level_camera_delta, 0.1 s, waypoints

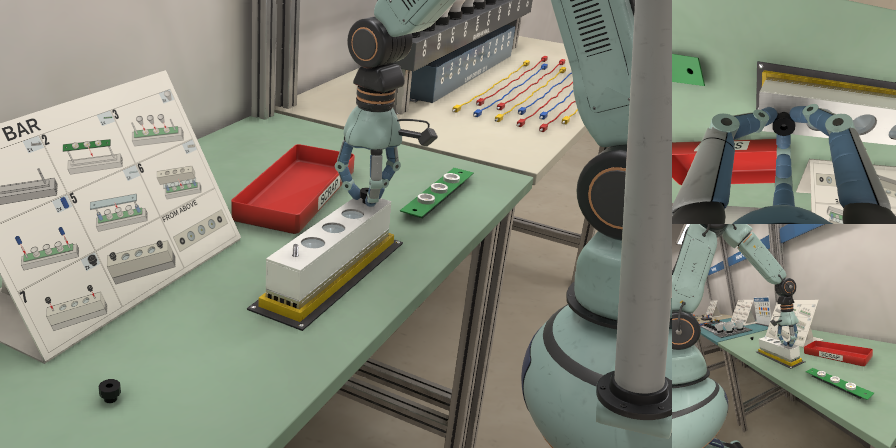R 81 547 1207, 0 100 0, -79 0 -61, 19, tips 0 -17 146, 15 7 146, -16 9 146. Base. Camera 647, 2 45 89, 100 -5 0

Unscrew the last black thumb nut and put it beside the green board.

R500500500501444500485t500511495i486495493m513492492 B500500500
